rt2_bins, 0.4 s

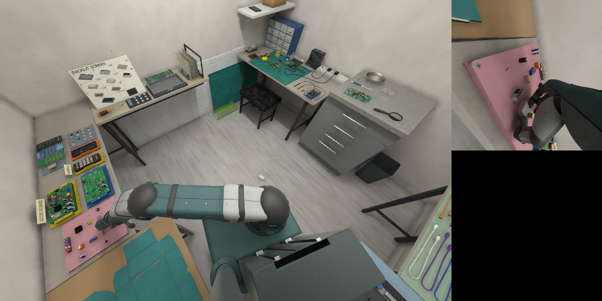R 332 683 815, 55 17 -81, -30 96 0, 11, tips 18 28 106, 18 64 108, 6 44 68. Base. Camera 6 151 1684, 51 -18 -84, -32 -95 0

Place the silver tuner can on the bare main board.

0 128 128 143 128 128 128 255 128 129 128 128 128 128 128 128 125 128 128 128
